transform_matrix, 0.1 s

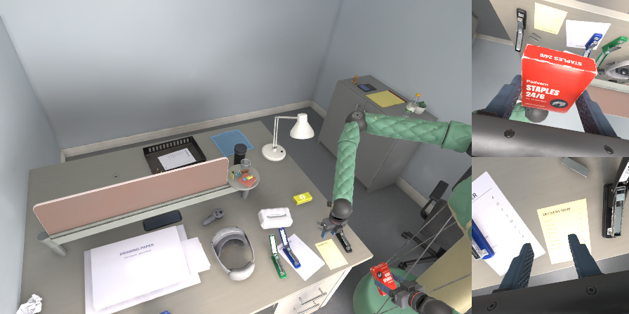R 685 -19 127, 0 0 -100, -92 -40 0, 47. L 551 261 266, 37 -77 -53, 90 43 0, 70. Base. Camera 1187 808 1345, -1 -74 -68, -100 -5 7
right matrix: 0.403 -0.915 -0.004 0.685 -0.915 -0.403 0.000 -0.019 -0.001 0.004 -1.000 0.127; gripper: 0.047
left matrix: -0.229 0.901 0.368 0.551 0.476 0.433 -0.766 0.261 -0.849 0.000 -0.528 0.266; gripper: 0.070
base: 0.000 0.000 0.000

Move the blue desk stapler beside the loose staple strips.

right matrix: 0.435 -0.901 0.004 0.735 -0.901 -0.435 -0.001 0.006 0.002 -0.003 -1.000 0.121
left matrix: -0.228 0.901 0.368 0.550 0.476 0.433 -0.766 0.261 -0.849 0.001 -0.528 0.266; gripper: 0.065
